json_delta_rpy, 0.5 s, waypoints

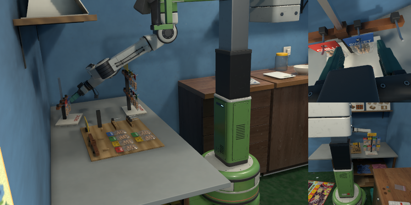R 837 -429 942, 79 -21 -57, -26 -97 0, 64. Base. Camera 899 1550 1459, -29 -91 -29, -95 31 -6

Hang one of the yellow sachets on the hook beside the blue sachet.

{"arm": {"position": {"x": -89.0, "y": 155.7, "z": 17.9}, "rotation": {"roll": 4.0, "pitch": 24.4, "yaw": 4.5}}}
